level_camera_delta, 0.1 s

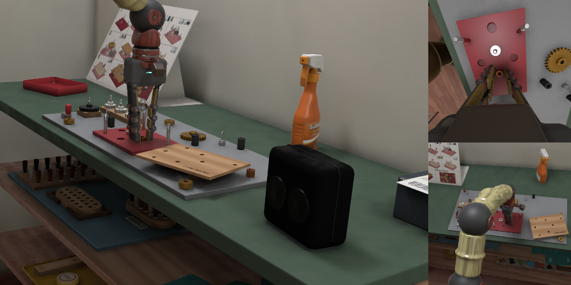R -146 390 1490, 0 100 0, 87 0 49, 26. Base. Camera 435, 2 26 97, 100 -7 0

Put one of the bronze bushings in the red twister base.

R500501500500500500490 B500500500
